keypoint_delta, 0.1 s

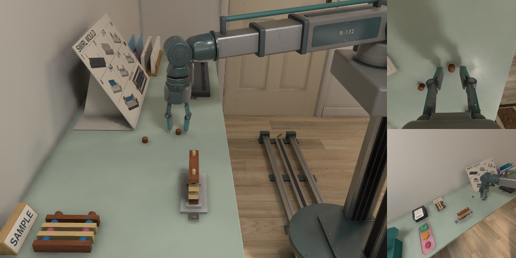R -41 522 920, 0 100 0, 99 0 -14, 37. Camera 554, 0 50 86, 100 -1 0

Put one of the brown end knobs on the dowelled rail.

R500514500
